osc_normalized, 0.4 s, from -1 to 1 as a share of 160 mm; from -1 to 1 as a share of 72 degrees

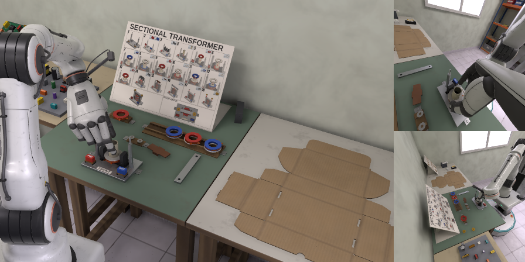R 448 6 85, 17 -30 -94, -87 -50 1, 39, tips 22 25 177, 21 109 178, 9 62 105, -14 58 92, -30 55 84. Base. Camera -479 -549 899, 77 24 -58, 33 -94 5

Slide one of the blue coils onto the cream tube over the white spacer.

[-0.003, 0.002, 0.018, 0.000, 0.000, 0.000, 0.43, 0.000, 0.000, 0.000, 0.000, 0.000, 0.000, 0.000, 0.000, 0.000, 0.000, -0.007, 0.008, 0.000, 0.000, 0.000, 0.000, 0.000, 0.000]
